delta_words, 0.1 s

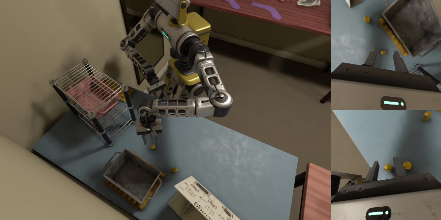R -32 913 695, 42 62 -67, -84 0 -54, 40. L -85 802 374, 3 96 -26, -100 0 -10, 44. Base. Camera 986, -2 82 57, 100 2 0

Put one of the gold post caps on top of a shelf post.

R down 16
